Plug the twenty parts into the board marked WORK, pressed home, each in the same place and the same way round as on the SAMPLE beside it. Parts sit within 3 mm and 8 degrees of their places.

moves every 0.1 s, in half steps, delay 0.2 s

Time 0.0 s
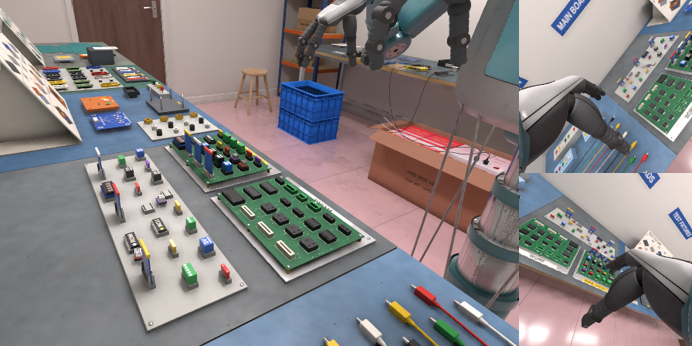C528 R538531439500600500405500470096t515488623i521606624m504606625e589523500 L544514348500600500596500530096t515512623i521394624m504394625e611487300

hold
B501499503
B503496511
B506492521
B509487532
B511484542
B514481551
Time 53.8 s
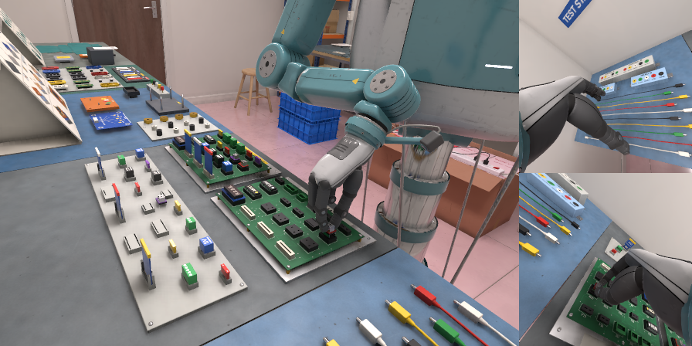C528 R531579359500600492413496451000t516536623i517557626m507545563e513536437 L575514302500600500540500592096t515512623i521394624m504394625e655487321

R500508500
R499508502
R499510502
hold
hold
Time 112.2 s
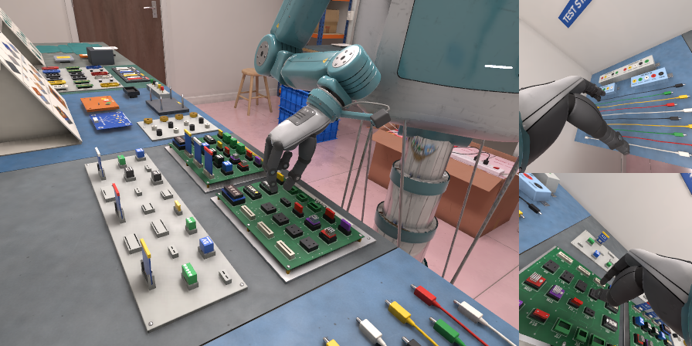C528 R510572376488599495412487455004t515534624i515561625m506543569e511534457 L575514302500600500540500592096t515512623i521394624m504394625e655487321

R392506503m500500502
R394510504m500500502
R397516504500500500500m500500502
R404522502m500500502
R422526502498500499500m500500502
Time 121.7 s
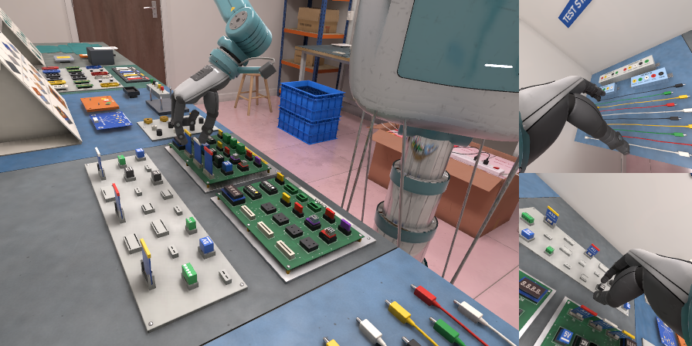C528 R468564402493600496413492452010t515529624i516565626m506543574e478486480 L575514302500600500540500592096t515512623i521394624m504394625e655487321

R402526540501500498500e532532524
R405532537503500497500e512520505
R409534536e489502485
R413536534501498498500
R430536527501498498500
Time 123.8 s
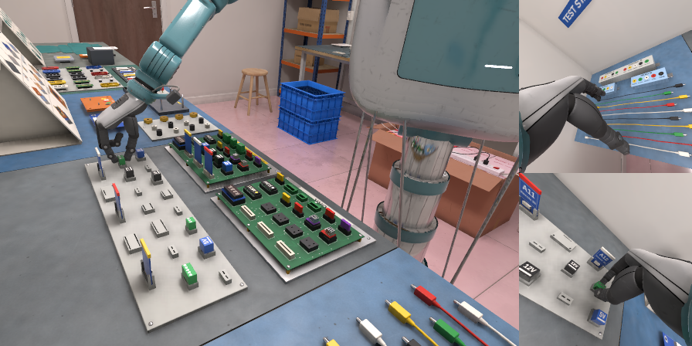C528 R426584418498600499413498450002t515534625i516559626m506543574e480492479 L575514302500600500540500592096t515512623i521394624m504394625e655487321

Rt501509496i501491496m501500497
Rt501512495i502488495
Rt501512496i502489496m500500497
R500498500i502489496m500500497
R500492500m500500497
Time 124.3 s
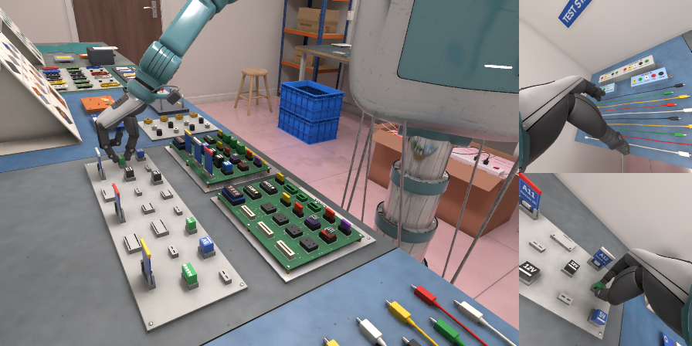C528 R426584418498600499413498450000t515535624i516557625m507543571e480492479 L575514302500600500540500592096t515512623i521394624m504394625e655487321

R500486500m500500497
R502484501
R500486500m500500497
hold
hold
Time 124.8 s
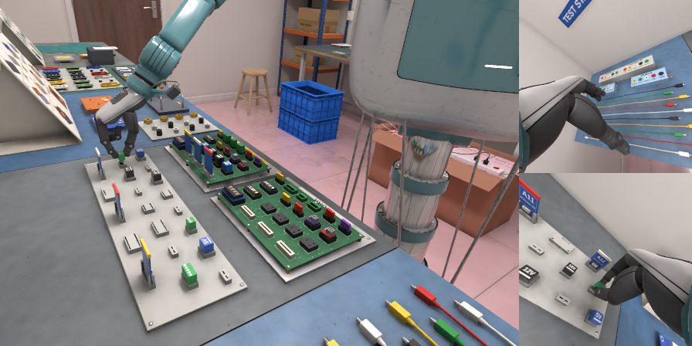C528 R426581418498600499413498450000t515535624i516557625m506544568e479490480 L575514302500600500540500592096t515512623i521394624m504394625e655487321

Rm500500497
hold
R511494496
R528486489m500501499
R551476483
R573468473e519498527
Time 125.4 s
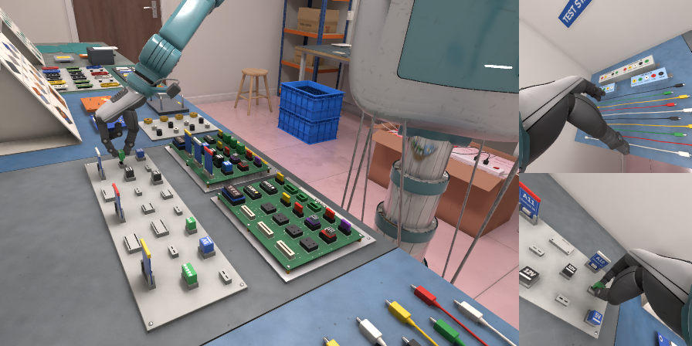C528 R427580418498600499413498450000t515535624i516557625m507544564e479489481 L575514302500600500540500592096t515512623i521394624m504394625e655487321

R588462468e520502525
R595458466e522508521
R596458464e518512516
R598460462e512516505
R598466462500500500500e505520494
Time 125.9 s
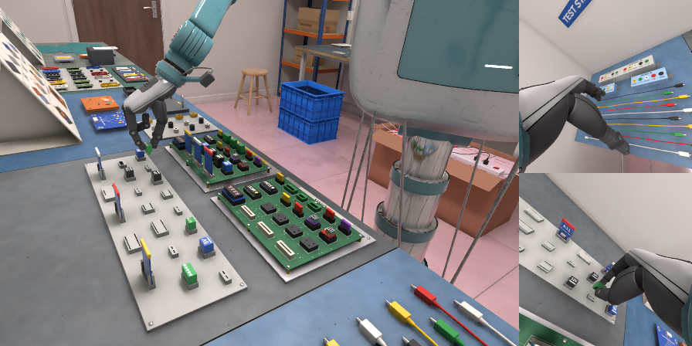C528 R446571411497600499413497450001t515535624i516557625m507545563e485490487 L575514302500600500540500592096t515512623i521394624m504394625e655487321

R598470462e500526484
R598478462e501538477
R598488462e509554471
R596500464e523572464
R598512465500500500500e538586462
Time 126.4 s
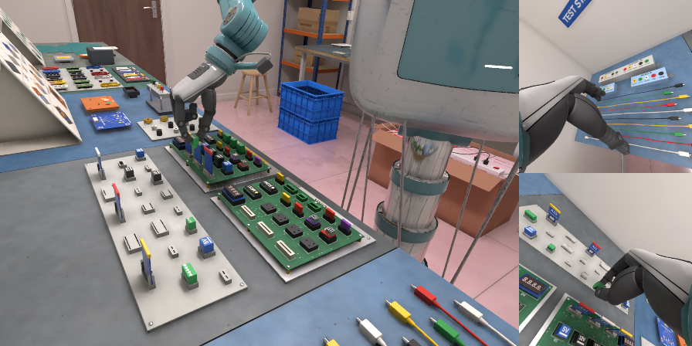C528 R473563401497600499413497450001t515535624i516557625m507545563e487497485 L575514302500600500540500592096t515512623i521394624m504394625e655487321

R599522464
R598528462
R598534462
R599540464
R598542465e572558456
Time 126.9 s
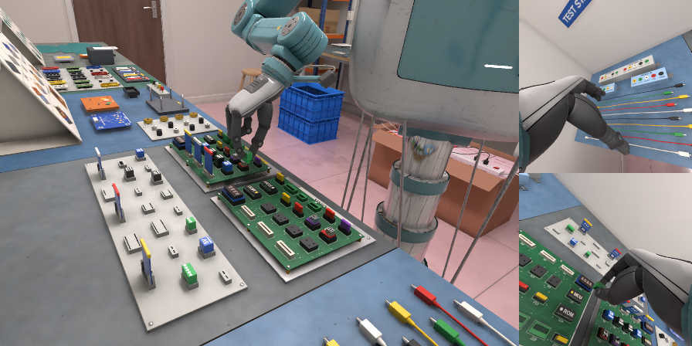C528 R499566391496600499413496451001t515535624i516557625m507545563e498520474 L575514302500600500540500592096t515512623i521394624m504394625e655487321

R592540466e568546458
R580536471e560534464
R562532477e546524474
R539522486
R518510494
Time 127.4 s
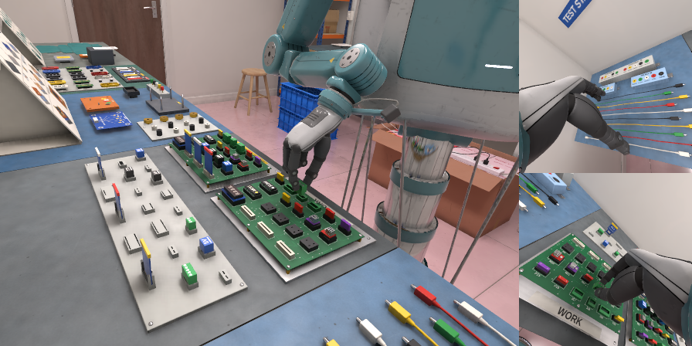C528 R523576382496600499413496451001t515535624i516557625m507545563e517534462 L575513302500600500540500592096t515512623i521394624m504394625e655487321

hold
hold
R497500500499500502500
hold
hold
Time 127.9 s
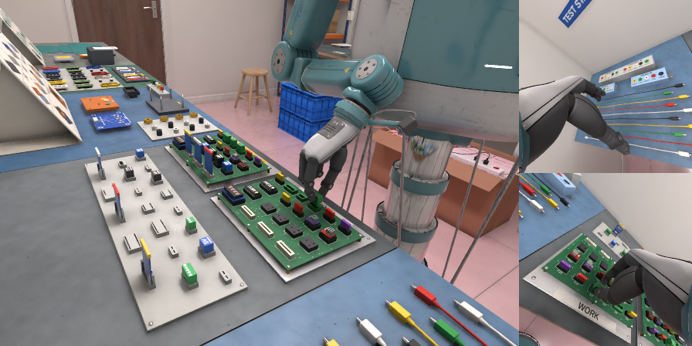C528 R529579380497600499413496451001t515535624i516557625m507545563e521536460 L575514302500600500540500592096t515512623i521394624m504394625e655487321

R499502502
R499504502
R500504500t502512497
R500504500
R500506500
R500506500
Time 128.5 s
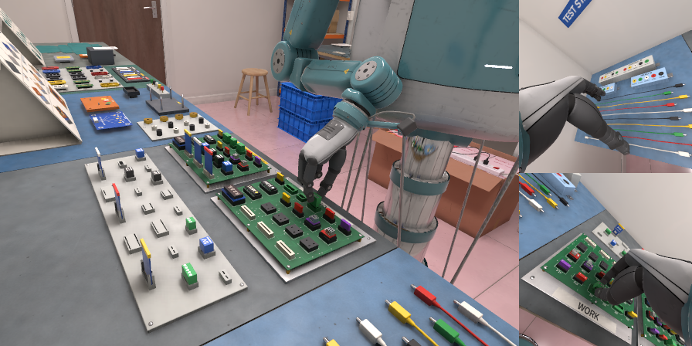C528 R528580380496600498413496451001t515535624i516557625m507545563e521536460 L575514302500600500540500592096t515512623i521394624m504394625e655487321

hold
hold
hold
Rt503520493i503481493
R500502500t504529486i505472486m500500501
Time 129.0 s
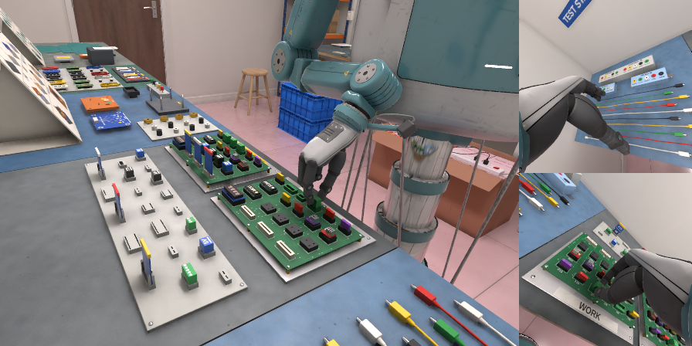C528 R528581380496600498413496451001t516535624i516557625m507545563e522536461 L575514302500600500540500592096t515512623i521394624m504394625e655487321

R500506500t504531485i506470484
R500510503t504531485i506469484m500501500
R500512503m500500499
R500518503
R502522504
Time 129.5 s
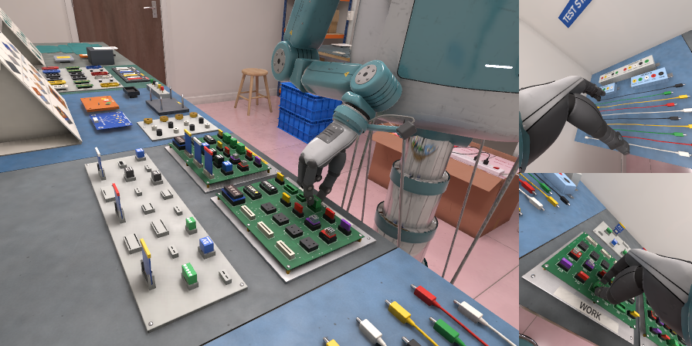C528 R528581380496600498413495451000t516537624i516557625m507545564e522536461 L575513302500600500540500592096t515512623i521394624m504394625e655487321

R502526504
R502530504503500500500
R502532504
hold
hold
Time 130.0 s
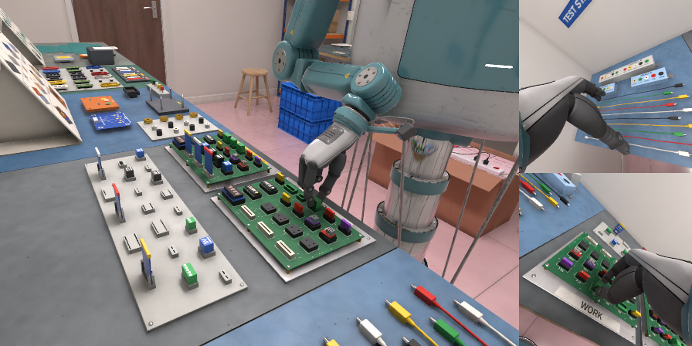C528 R529582380495600497413494451000t515537624i516557625m507545563e522536461 L576513302500600500540500592096t515512623i521394624m504394625e655487321

R500524506
R500516503
R499508502
R497502500
hold
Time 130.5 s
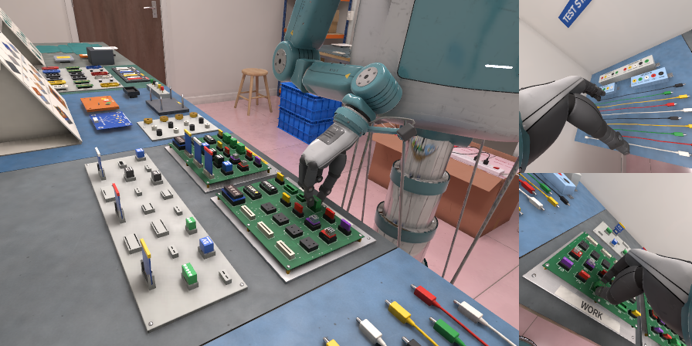C528 R529582381495600497413495451000t515537623i516557626m507545563e522536461 L576514302500600500540500592096t515512623i521394624m504394625e655487321

hold
R498502499t502523490i504476489
Rt500508497i501491497
R497500500t500499500i500501500
R497498500t500499500
R500486500t500499500i500502500
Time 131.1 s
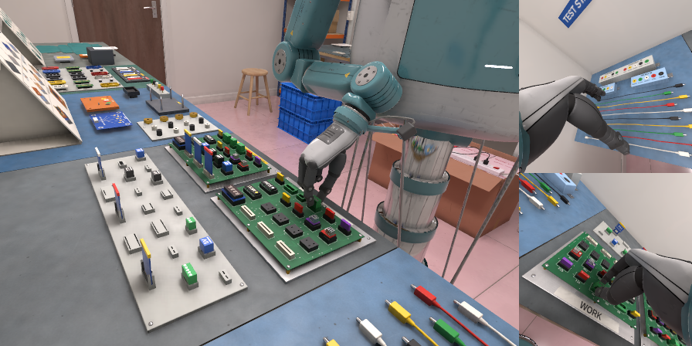C528 R529582380495600498413495451000t515536624i516557626m507545563e522536461 L575513302500600500540500592096t515512623i521394624m504394625e655487321

R497472500t500499500i500502500e491500495
R485466495t500496500i499506500m500500502
R471468491t500495500
R453474484m500499507
R439482479m500499504
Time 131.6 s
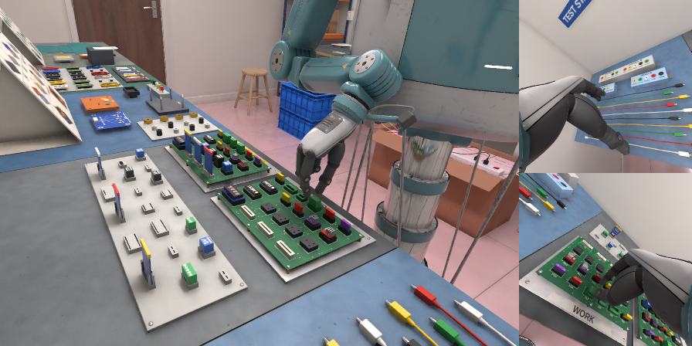C528 R526576380495600498413495451006t515532624i516562626m507545564e520536460 L575514302500600500540500592096t515512623i521394624m504394625e655487321

R420488474501500498500m500499507
R407494470m499500505e445480487
R400502470m499500505e442478488
R398506468498500499500
R401510468m500500502
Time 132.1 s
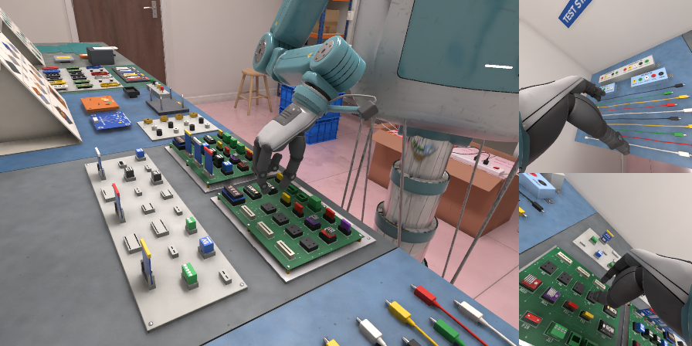C528 R506572374496600499413496451010t515529624i515565626m506543572e510533457 L575513302500600500540500592096t515512623i521394624m504394625e655487321

R403512469500500500500
R413516473
R427520477500500500500
R446522483
R464524490
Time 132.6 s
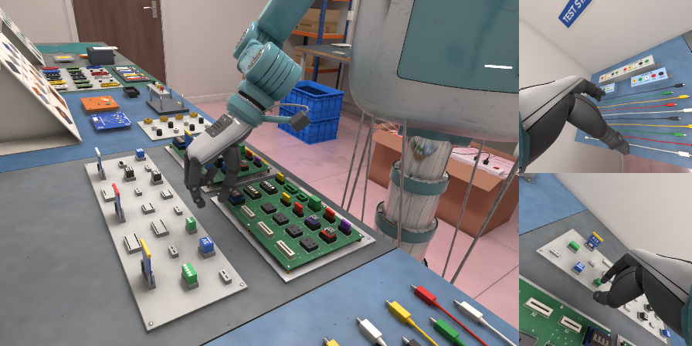C528 R481576365497600499413497451010t515529624i515565626m506543574e499529452 L575514302500600500540500592096t515512623i521394624m504394625e655487321

R481524494
R494526498
R500524500
R502520501
R502512501
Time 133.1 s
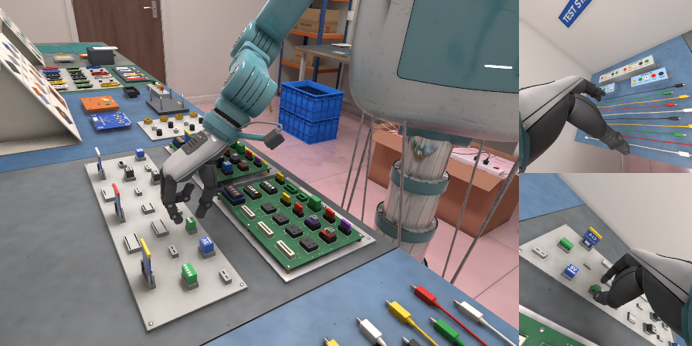C528 R474582363497600499413497451010t515529624i515565626m506543574e498528450 L575514302500600500540500592096t515512623i521394624m504394625e655487321

hold
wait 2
Rt500504501i501494500
hold
Ri500493499
Rt500506500i500493500
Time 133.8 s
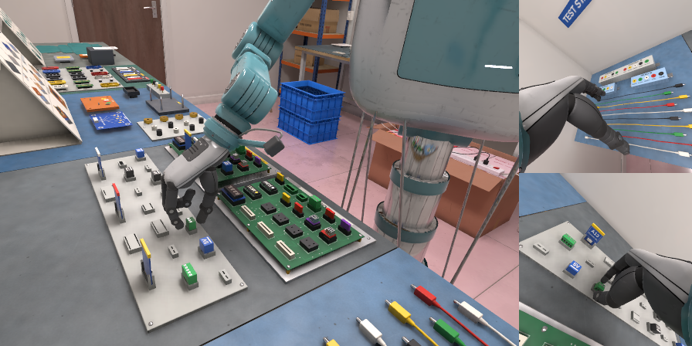C528 R475584363497600499413497451010t515529624i516564626m506543574e499529450 L575514302500600500540500592096t515512623i521394624m504394625e655487321

Rt499506500i500494500
Rt499503499i500499499
Rt500506498i501495498m500500499
Rt501510496i502490496m500500497
Rt502513495i502487495
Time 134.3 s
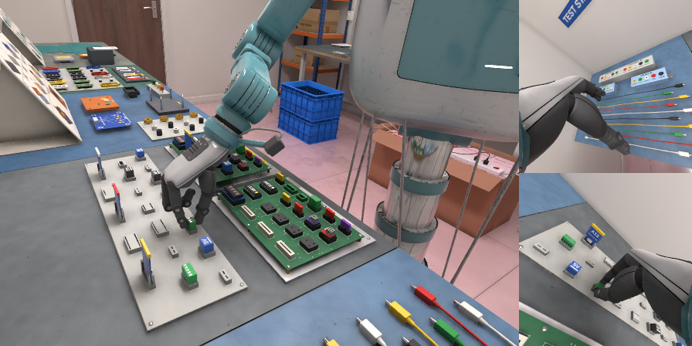C528 R475584363497600499413497451002t515534626i516557627m506543574e499529450 L575514302500600500540500592096t515512623i521394624m504394625e655487321

Rm500500497
R500496500t501512496i502487495m500500497
R500492500i502488496m500500497
R500488500m500500497
R500484500e489492501
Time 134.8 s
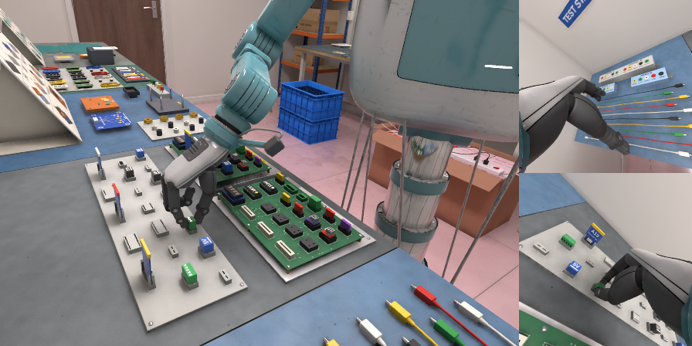C528 R475584363497600499413497451000t515535624i516557625m506544571e499529450 L575514302500600500540500592096t515512623i521394624m504394625e655487321

R500484500m500500497
hold
hold
Ri502487495m500500497
hold
